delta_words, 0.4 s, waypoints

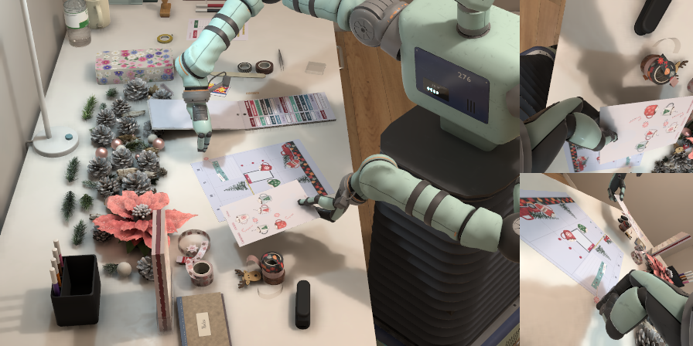R -130 1278 1621, -6 100 6, 16 7 -98, 0, tips 18 37 68, 15 39 104, 5 37 63. L 95 1207 1344, -90 19 40, -24 -97 -8, 0, tips 13 -35 104, 18 -40 105, 3 -42 104. Camera 1300, 0 64 77, 100 0 0

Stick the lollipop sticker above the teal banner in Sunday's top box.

R right 2 down 6 near 3 tipaway 0t500500500i499502501m500500500 L right 0t506465476i496526483m501512493
